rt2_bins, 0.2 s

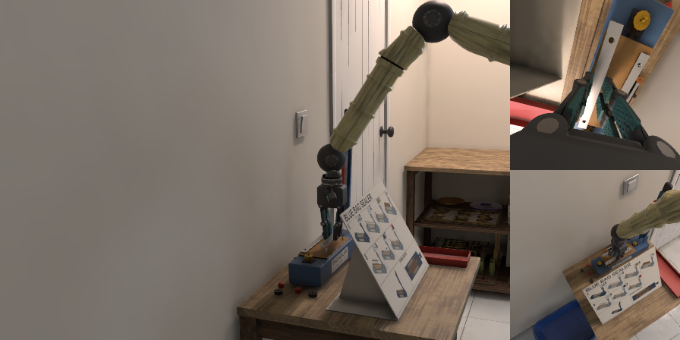R 702 -651 125, 0 0 -100, 77 -64 0, 17. Base. Camera 1432 1053 691, -27 -94 -19, -96 28 -3

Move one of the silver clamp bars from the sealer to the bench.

0 152 148 137 128 128 163 227 128 128 128
